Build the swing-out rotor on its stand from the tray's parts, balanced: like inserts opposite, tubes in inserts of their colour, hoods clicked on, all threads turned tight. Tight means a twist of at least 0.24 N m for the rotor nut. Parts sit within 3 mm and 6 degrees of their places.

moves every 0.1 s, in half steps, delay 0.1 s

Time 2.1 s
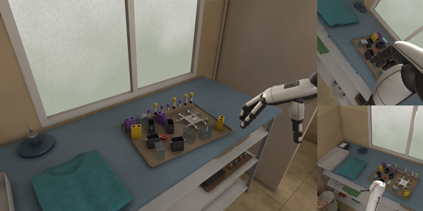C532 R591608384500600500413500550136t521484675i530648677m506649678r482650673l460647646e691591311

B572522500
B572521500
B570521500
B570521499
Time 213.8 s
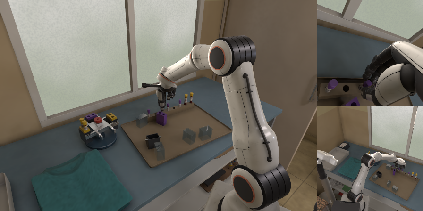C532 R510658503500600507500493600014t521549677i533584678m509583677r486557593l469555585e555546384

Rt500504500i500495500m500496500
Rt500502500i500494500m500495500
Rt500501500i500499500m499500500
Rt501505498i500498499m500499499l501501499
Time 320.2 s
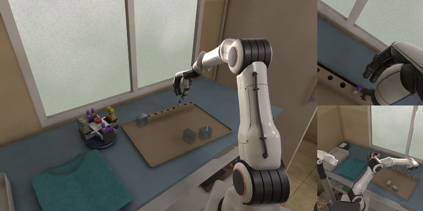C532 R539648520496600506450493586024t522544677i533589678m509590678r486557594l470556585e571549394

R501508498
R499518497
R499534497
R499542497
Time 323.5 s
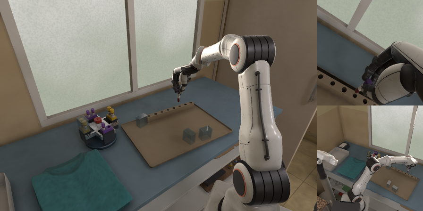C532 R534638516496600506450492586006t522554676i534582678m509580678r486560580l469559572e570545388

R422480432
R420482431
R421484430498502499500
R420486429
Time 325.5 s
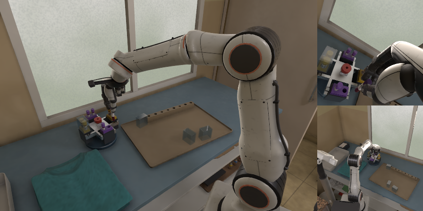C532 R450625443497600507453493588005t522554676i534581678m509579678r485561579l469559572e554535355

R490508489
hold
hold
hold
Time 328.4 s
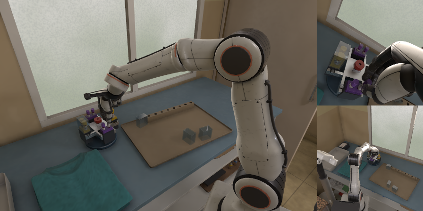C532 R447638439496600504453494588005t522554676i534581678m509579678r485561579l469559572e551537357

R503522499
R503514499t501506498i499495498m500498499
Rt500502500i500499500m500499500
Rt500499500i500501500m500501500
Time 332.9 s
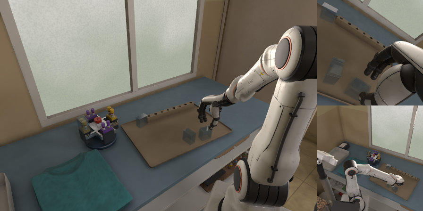C532 R567653455498600503459496591043t521534677i534599678m509599678r486557594l470556585e576532341

hold
hold
R498500499
R496500500
hold
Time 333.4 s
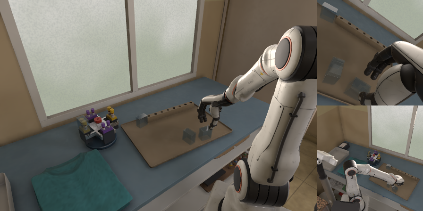C532 R567653455498600503459496591043t521534677i534599678m509599678r486557594l470556585e576532341

hold
R501500498
R501508498
R500520500
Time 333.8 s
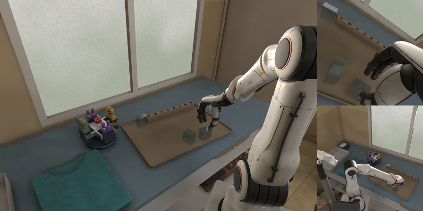C532 R566654455498600503459496591043t521534677i534599678m509599678r486557594l470556585e576532341

R499536502
R499544502
R500538500
R501524498
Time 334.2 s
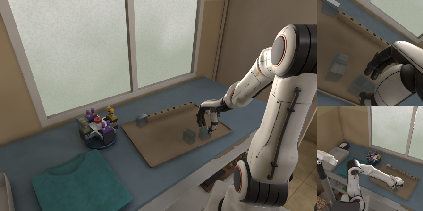C532 R566661456498600503459497591043t521534677i534599678m509599678r486557594l470556585e576532347

R501510498
R501504498
hold
Rt500504500i500496500m500497500
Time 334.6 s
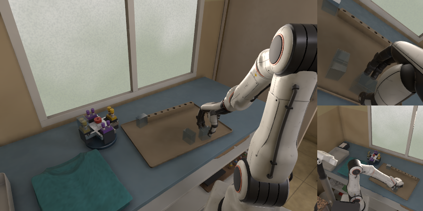C532 R567664456498600503459496591043t521534677i534599678m509599678r486557594l470556585e577532349

Rt500506500i500494500m500495500
Rt500506500m500495500
Rt500505500i500494500m500495500
Rt500499500i500499500m500494500
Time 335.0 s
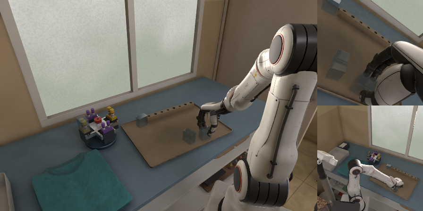C532 R567664456498600503459496591033t521539677i534594679m509594678r486557594l470556585e577532349

Rt500507499i499496499m500497499r500500499
Rt502520494i499491497m499492496r500501496l500500497
Rt503533489i498485495m499488494r500500496l501500496
Rt503534488i498484495m499486494r500500496
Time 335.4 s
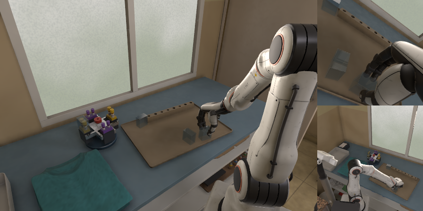C532 R567664456498600503459496591030t521541676i534592678m509593678r486557591l470556582e577532349

Ri498483495m499484494r500500496l501501496
Rr500500496
Rr500501496l501501497
Rr500501496l500501497
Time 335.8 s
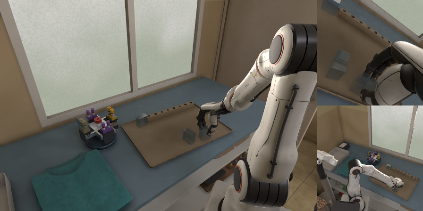C532 R567664456498600503459496591029t521542676i534592678m509593678r486557586l470557578e577532349

R498496499
R498482499r500501496l500501497
R496464500
R482438498r499501497l500501497
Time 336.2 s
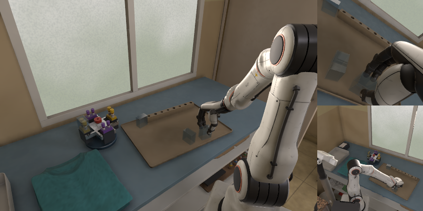C532 R566661456498600503459496591029t521542676i534592678m509593678r486558583l470558575e577532348

R465418495500498500500
R443414493500496500500r499502498l500501498
R424424490500494500500
R406440488498492499500
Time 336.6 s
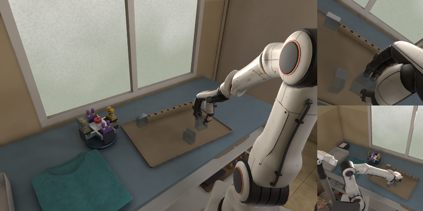C532 R555643454498600504457495590029t521542676i534592678m509593678r486560580l469559572e576532333

R398456486497490501500
R392468484499490502500
R389476485499490502500
R389480485500492504500
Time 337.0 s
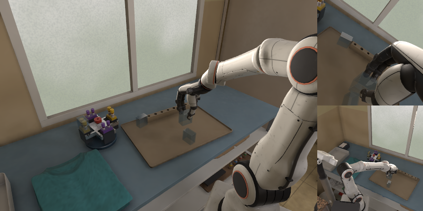C532 R535636451499600503452497587029t521542676i534592678m509593678r486560580l469559572e578532330

R389482485500492504500
R390482483498490503500
R387482484498490503500
R387482484500490504500
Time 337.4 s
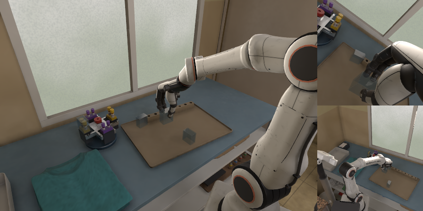C532 R512632448499600502446497584029t521542676i534592678m509593678r486560580l469559572e578532335

R390482483501490503500
R390482483499490502500
R387482484498490503500
R387482484500490504500
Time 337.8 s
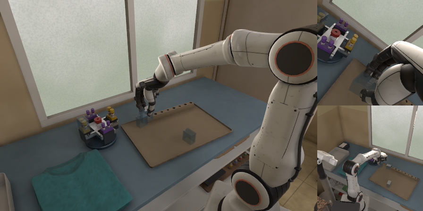C532 R484628444499600502440498580029t521542676i534592678m509593678r486560580l469559572e572532345

R390482483500492504500
R393484483500492504500
R392486484498490503500
R394488485499490502500
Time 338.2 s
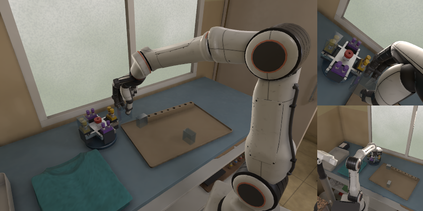C532 R460624441498600501435498576029t521542676i534592678m509593678r486560580l469559572e562533352

R402494486501492503500
R427504488500494504500
R460510492500496504500
R486508496
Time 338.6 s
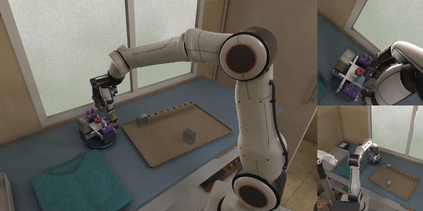C532 R444625438498600500431498573029t521542676i534592678m509593678r486560580l469559572e553536357

R498502499
Ri497482495r500502499
hold
hold
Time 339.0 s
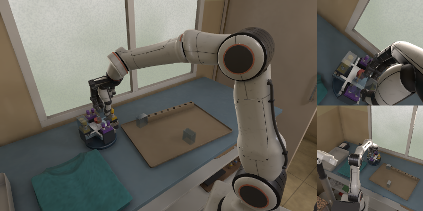C532 R444625438496600500431497573029t521542676i534592678m509593678r486561579l469559572e553536358

hold
R506496499
hold
hold
hold
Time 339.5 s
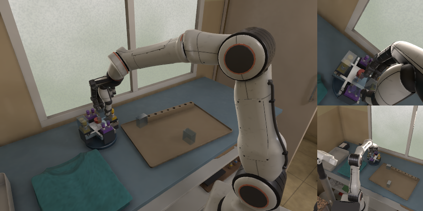C532 R444625438496600501431497573029t521542676i534592678m509593678r486561579l469559572e553536357

R504506498500498500500
R504514498502496501500
R504526498
R504532498
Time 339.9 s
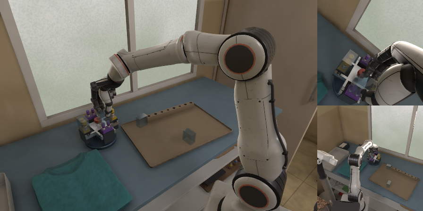C532 R444627438496600501430496571029t521542676i534592678m509593678r486561579l469559572e553536357

R503530499
R503518499
R503508499
hold
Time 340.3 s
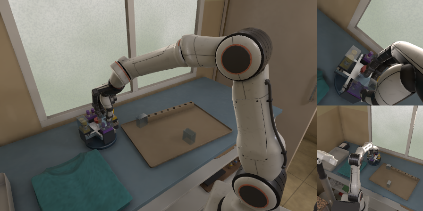C532 R444633438496600501430496571029t521542676i534592678m509593678r486561579l469559572e552537358

R501498498
hold
hold
R503502499506506501500
R504504498510510504500
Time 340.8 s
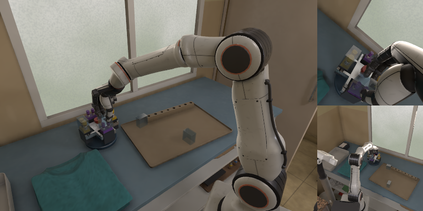C532 R444634438496600503431495573029t521542676i534592678m509593678r486561579l469559572e552537358

R502506497
R501508498
R501510498
R501512498
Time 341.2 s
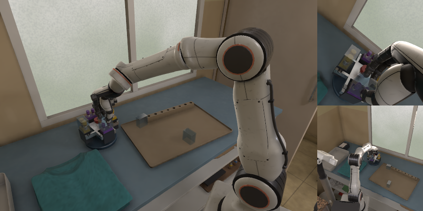C532 R444635438494600505433492574029t520542676i534592678m509593678r486561579l469559572e552536357

R501516498
R501516498
R501510498
R503512499
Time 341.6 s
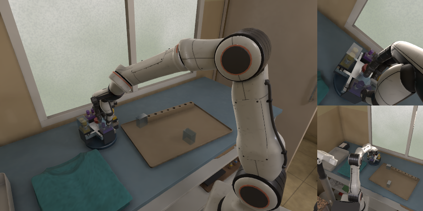C532 R444638438495600506433492574029t520542676i534592678m509593678r486561579l469559572e551537358

R503516499
R503520499
R503524499
R503528499
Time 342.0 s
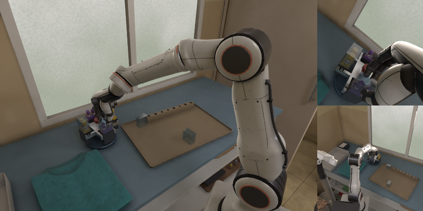C532 R444638438494600506433492574029t520542676i534592678m509593678r486561579l469559572e551537358

R500500500500500500500
hold
hold
R503500499
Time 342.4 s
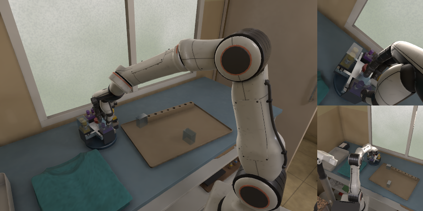C532 R444638438494600506434492574029t520542676i534592678m509593678r486561579l469559572e551537358

hold
hold
R503496499
R503494499
hold
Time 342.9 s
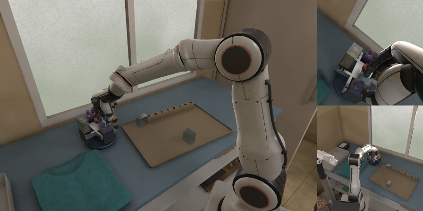C532 R444638438494600506433492574029t520542676i534592678m509593678r486561579l469559572e551537358

R500494500
hold
hold
R503498499
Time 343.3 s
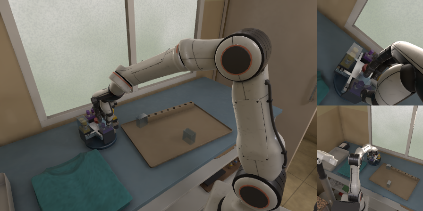C532 R444638438494600506433492574029t520542676i534592678m509593678r486561579l469559572e551537358

R503500499500500500500t503525493i498487496m500488495
R503500499t501508498i499496499m500496499
Rt500499500i500501500m500501500
Rt500499500
Rt500499500i500502500m500502500
